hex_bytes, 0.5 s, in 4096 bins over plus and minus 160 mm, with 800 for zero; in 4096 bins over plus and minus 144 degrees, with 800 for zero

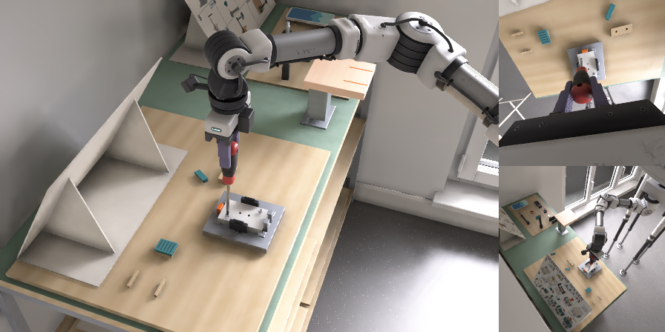R -43 772 826, -1 100 -2, 34 2 94, 31. Base. Camera 1841, 0 70 72, 100 0 0

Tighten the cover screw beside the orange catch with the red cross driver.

80C7B88017FE7FEB53CE2800800800
